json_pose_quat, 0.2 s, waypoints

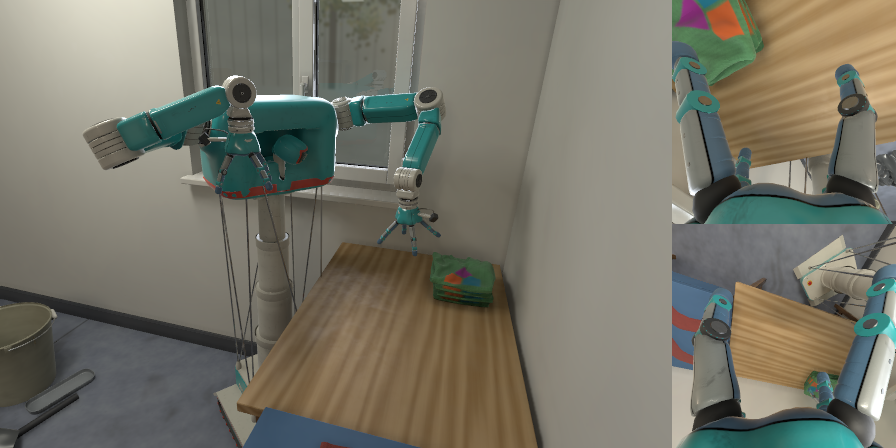R 350 -229 1279, 0 0 -100, -23 97 0, 126, tips 0 -73 123, 96 0 108, 0 73 123, -96 0 108. L 422 287 1029, 1 14 -99, 87 -49 -6, 126, tips 0 73 123, 95 0 109, 0 -72 123, -96 0 108. Base. Camera 1249 -574 1560, -76 53 -38, 56 83 3
{"right": {"position": [0.350, -0.229, 1.279], "rotation": [0.001, 0.116, -0.993, -0.002], "gripper": 0.126, "thumb": [0.000, -0.073, 0.123], "index": [0.096, 0.000, 0.108], "middle": [0.000, 0.073, 0.123], "ring": [-0.096, 0.000, 0.108]}, "left": {"position": [0.422, 0.287, 1.029], "rotation": [0.057, -0.863, -0.500, -0.041], "gripper": 0.126, "thumb": [0.000, 0.073, 0.123], "index": [0.095, 0.000, 0.109], "middle": [0.000, -0.072, 0.123], "ring": [-0.096, 0.000, 0.108]}, "base": [0.000, 0.000, 0.000]}

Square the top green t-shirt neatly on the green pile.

{"done": true}
